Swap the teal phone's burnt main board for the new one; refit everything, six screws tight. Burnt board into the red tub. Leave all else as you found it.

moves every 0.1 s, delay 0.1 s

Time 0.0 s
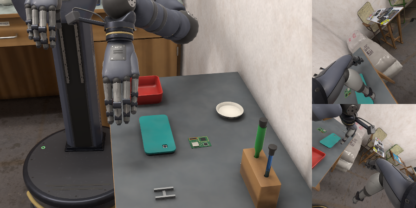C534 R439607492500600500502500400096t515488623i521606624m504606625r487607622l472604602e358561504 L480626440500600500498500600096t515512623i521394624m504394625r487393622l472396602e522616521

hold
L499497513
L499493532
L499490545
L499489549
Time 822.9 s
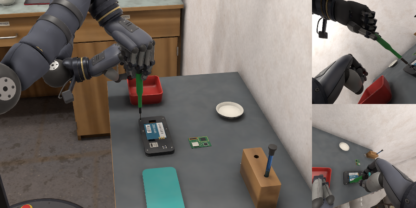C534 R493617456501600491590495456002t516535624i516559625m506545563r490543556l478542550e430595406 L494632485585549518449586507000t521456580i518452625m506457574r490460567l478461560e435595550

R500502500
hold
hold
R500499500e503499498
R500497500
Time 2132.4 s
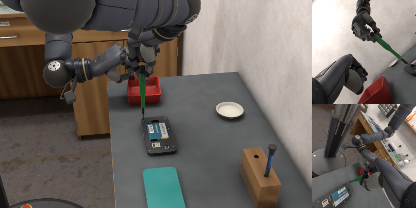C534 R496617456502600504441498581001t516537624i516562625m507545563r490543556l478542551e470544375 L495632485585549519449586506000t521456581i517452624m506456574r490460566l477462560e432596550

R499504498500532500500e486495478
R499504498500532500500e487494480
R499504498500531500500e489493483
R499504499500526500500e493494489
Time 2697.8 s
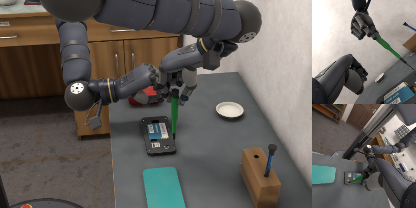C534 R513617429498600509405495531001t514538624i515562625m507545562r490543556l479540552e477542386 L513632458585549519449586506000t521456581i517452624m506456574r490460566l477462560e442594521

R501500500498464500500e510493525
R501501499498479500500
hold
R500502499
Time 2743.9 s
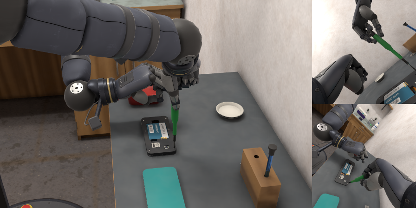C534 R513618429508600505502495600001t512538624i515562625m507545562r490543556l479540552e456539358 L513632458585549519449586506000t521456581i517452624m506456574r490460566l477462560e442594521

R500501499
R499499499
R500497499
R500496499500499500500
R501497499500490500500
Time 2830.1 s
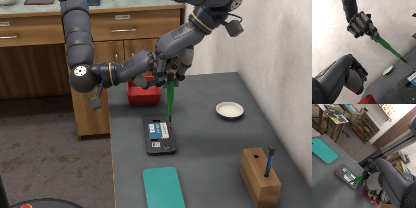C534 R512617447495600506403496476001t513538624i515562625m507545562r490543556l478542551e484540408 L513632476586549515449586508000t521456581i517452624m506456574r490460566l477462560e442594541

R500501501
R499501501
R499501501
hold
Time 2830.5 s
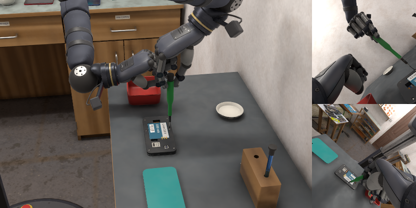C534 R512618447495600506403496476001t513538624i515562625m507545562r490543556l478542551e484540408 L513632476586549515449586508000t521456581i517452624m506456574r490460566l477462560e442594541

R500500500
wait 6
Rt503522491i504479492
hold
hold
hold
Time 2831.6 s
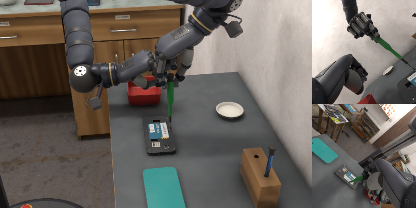C534 R512618447495600506403496476000t513538624i517562625m507545563r490543556l478542551e484540409 L513632476586549515449586508000t521456581i517452624m506456574r490460566l477462560e442594541

hold
hold
R500499500
R500498500
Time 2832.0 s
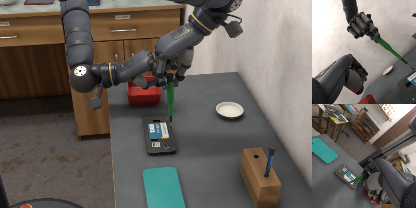C534 R512618447495600506403496476000t513538624i517562625m507545563r490543556l478542551e484540409 L513632476586549515449586508000t521456581i517452624m506456574r490460566l477462560e442594541

hold
Rt505522491
hold
hold
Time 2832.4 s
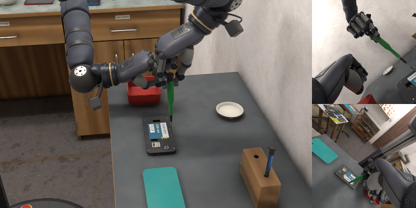C534 R512617447495600506403496476000t513538624i517562625m507545563r490543556l478542551e484540408 L513632476586549515449586508000t521456581i517452624m506456574r490460566l477462560e442594541

R500500499501500501500
R500499499501500503500
R500500499
hold
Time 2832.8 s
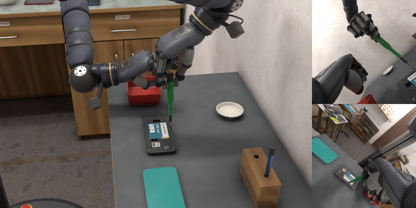C534 R512617447492599507403494476000t513538624i517562625m507545563r490543556l478542551e484541409 L513632476586549515449586508000t521456581i517452624m506456574r490460566l477462560e442594541

Rt506522491
R500500500
hold
hold
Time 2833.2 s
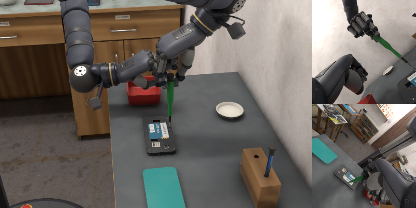C534 R512617447492599507403494476000t514538624i517562625m507545563r490543556l478542551e484541409 L513632476586549515449586508000t521456581i517452624m506456574r490460566l477462560e442594541

hold
R500501501
hold
hold
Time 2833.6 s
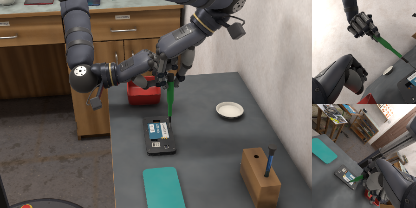C534 R512618447492599507403494476000t514538624i517562625m507545563r490543556l478542551e484541410 L513632476586549515449586508000t521456581i517452624m506456574r490460566l477462560e442594541

hold
R500499500
R500499501
hold
R500500501
hold
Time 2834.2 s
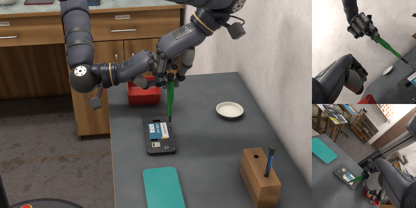C534 R512618448492599507403494476000t514538624i517562625m507545563r490543556l478542551e484541410 L513632476586549515449586508000t521456581i517452624m506456574r490460566l477462560e442594541

hold
hold
R500500500
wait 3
Rt506523490i502480492
hold
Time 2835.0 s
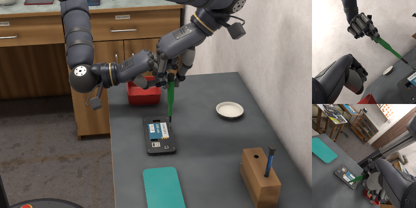C534 R512618448492599507403494476000t515538624i517562625m507545563r490543556l478542551e484541410 L513632476586549515449586508000t521456581i517452624m506456574r490460566l477462560e442594541

hold
hold
Rt503522491i501479492
hold
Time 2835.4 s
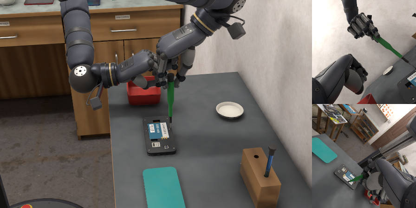C534 R512618448492599507403494476000t517538624i518563625m507545563r490543556l478542551e484541410 L513632476586549515449586508000t521456581i517452624m506456574r490460566l477462560e442594541

hold
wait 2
R500499500
hold
hold
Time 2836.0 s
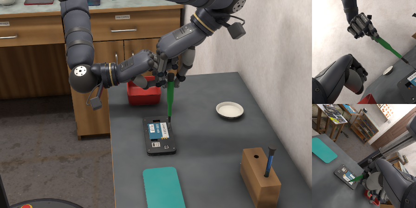C534 R512617448492599507403494476000t517538624i515563625m507545562r490543556l478542551e484541410 L513632476586549515449586508000t521456581i517452624m506456574r490460566l477462560e442594541

Rt501521491
hold
R499499499501500499500
R499499499502500498500
hold
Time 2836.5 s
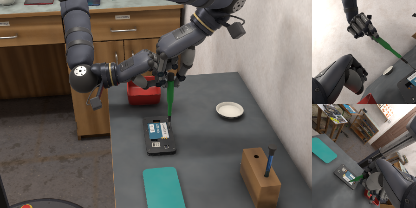C534 R512617448493599507403495476000t516538624i515563625m507545562r490543556l478542551e484541409 L513632476586549515449586508000t521456581i517452624m506456574r490460566l477462560e442594541

R500500499
hold
Rt500521491
hold
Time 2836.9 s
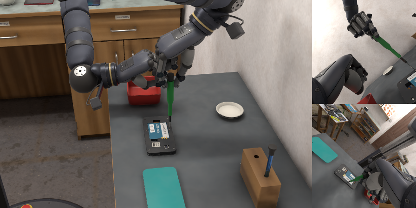C534 R512617447494599508403496476000t516538624i515563625m507545562r490543556l478542551e484540408 L513632476586549515449586508000t521456581i517452624m506456574r490460566l477462560e442594541

R499500500
hold
hold
R500500500
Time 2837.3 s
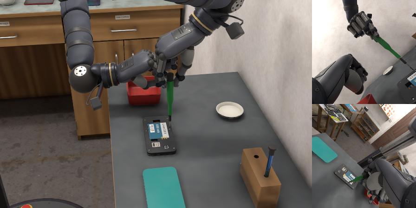C534 R512617447494599508403496476000t515538624i515563625m507545562r490543556l478542551e483540408 L513632476586549515449586508000t521456581i517452624m506456574r490460566l477462560e442594541

hold
hold
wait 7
R500499500499500501500t500521491i504478491
R501499501498500501500
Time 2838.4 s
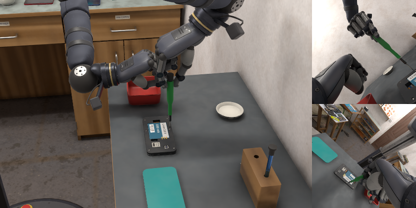C534 R512617447493599508403495476000t514538624i515563625m507545562r490543556l478542551e484540408 L513632476586549515449586508000t521456581i517452624m506456574r490460566l477462560e442594541

hold
R500501500
hold
hold
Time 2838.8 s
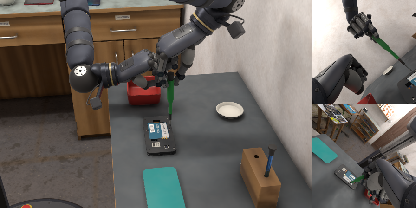C534 R512618448493600507403495476000t511538624i515562625m507545562r490543556l478542551e484541409 L513632476586549515449586508000t521456581i517452624m506456574r490460566l477462560e442594541

Rt505521491i504479492
hold
hold
hold
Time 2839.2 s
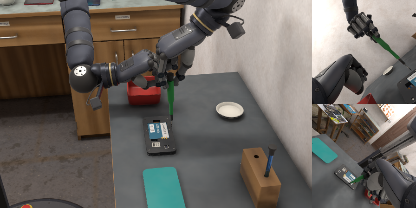C534 R512618447493600507403495476000t511539624i518562625m507545563r490543556l478542551e484541409 L513632476586549515449586508000t521456581i517452624m506456574r490460566l477462560e442594541

hold
Rt506521492
hold
hold
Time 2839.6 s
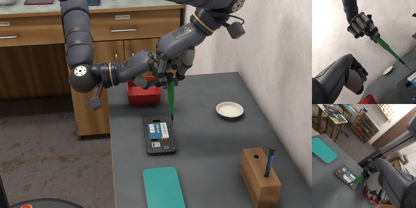C534 R512618447493600507403495476000t511539624i518562625m507545563r490543556l478542551e484541409 L513632476586549515449586508000t521456581i517452624m506456574r490460566l477462560e442594541

Rt507521492i501479492
hold
hold
hold
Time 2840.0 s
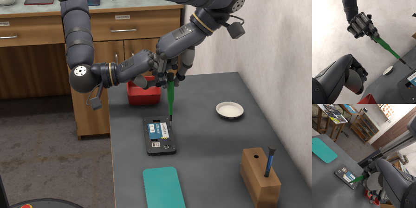C534 R512618447493600507403495476000t513538624i516562625m507545562r490543556l478542551e484541409 L513632476586549515449586508000t521456581i517452624m506456574r490460566l477462560e442594541

hold
hold
hold
hold
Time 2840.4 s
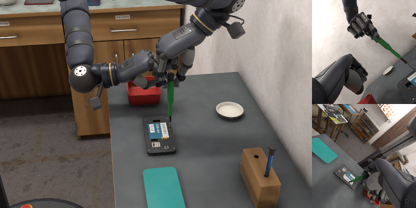C534 R512618447493600507403495476001t515538624i515562625m507545562r490543556l478542551e484541409 L513632476586549515449586508000t521456581i517452624m506456574r490460566l477462560e442594541

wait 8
Rt502522491
hold
hold
hold
hold
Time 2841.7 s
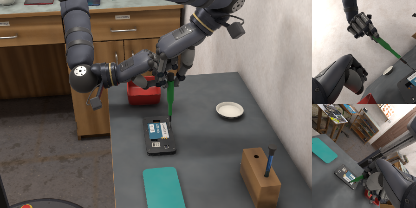C534 R512618447493600507403495476000t514538624i515562625m507545562r490543556l478542551e484541409 L513632476586549515449586508000t521456581i517452624m506456574r490460566l477462560e442594541

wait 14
R499500499
hold
R499500499
hold
R500501500
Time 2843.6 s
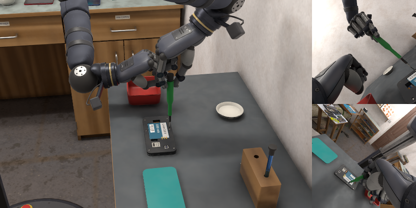C534 R512618447493600507403495476000t514538624i515562625m507545562r490543556l478542551e484541409 L513632476586549515449586508000t521456581i517452624m506456574r490460566l477462560e442594541

hold
R500500500
Rt502521491
hold
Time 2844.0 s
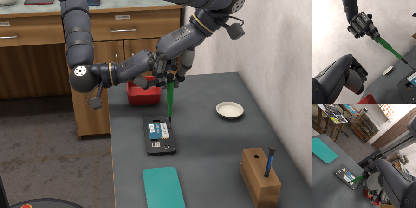C534 R512618447493600507403495476000t514538624i515562625m507545562r490543556l478542551e484541409 L513632476586549515449586508000t521456581i517452624m506456574r490460566l477462560e442594541

hold
R500501500
R500502500
hold
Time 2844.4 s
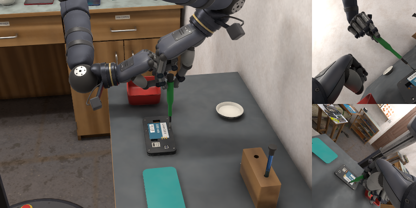C534 R512618447493600507403495476000t513538624i515562625m507545562r490543556l478542551e484541409 L513632476586549515449586508000t521456581i517452624m506456574r490460566l477462560e442594541

hold
R499499500
R500498500
R500498499
hold
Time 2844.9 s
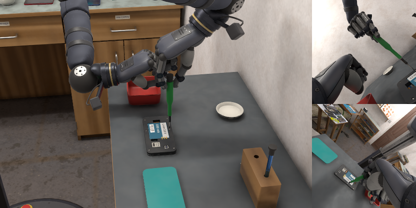C534 R512618447493600507403495476000t513538624i515562625m507545562r490543556l478542551e483541409 L513632476586549515449586508000t521456581i517452624m506456574r490460566l477462560e442594541

hold
R500500500
hold
hold
R500502500
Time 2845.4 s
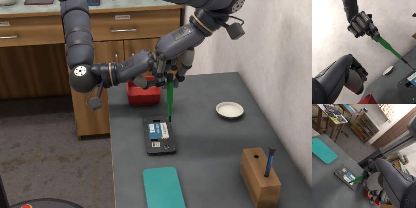C534 R512618447493600507403495476000t513538624i515562625m507545562r490543556l478542551e483541408 L513632476586549515449586508000t521456581i517452624m506456574r490460566l477462560e442594541

R499503500
R499502500
hold
hold
R500500500 L500500500
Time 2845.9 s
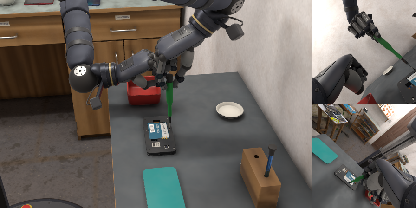C534 R512618447493600507403495476000t513538624i515563625m507545562r490543556l478542551e483541409 L513632476586549515449586508000t521456581i517452624m506456574r490460566l477462560e442594541

R500498500
hold
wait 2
R499499500
hold
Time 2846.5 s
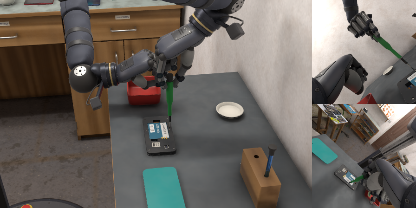C534 R512618447493600507403495476000t513538624i515563625m507545562r490543556l478542551e483541408 L513632476586549515449586508000t521456581i517452624m506456574r490460566l477462560e442594542

R500499500
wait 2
R501499501499500501500
R502499502498500502500
R501500502
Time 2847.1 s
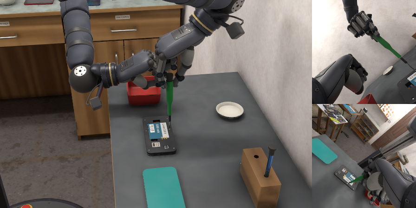C534 R512617447493600506403494476000t513538624i515563625m507545562r490543556l478542551e484541409 L513632476586549515449586508000t521456581i517452624m506456574r490460566l477462560e442594542

R500501501
hold
hold
hold
